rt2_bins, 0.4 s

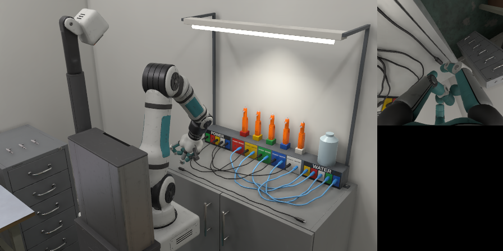R 436 256 62, -3 42 -91, -6 90 42, 39, tips 0 28 100, 14 -5 146, 16 22 108, -16 22 108, -13 -5 147. Base. Camera -586 -856 875, 63 67 -39, 72 -70 -3

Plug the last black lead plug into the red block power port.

0 128 131 111 128 128 128 192 128 128 128 128 128 128 128 128 128 128 128 128 128 128 128 128 128 128
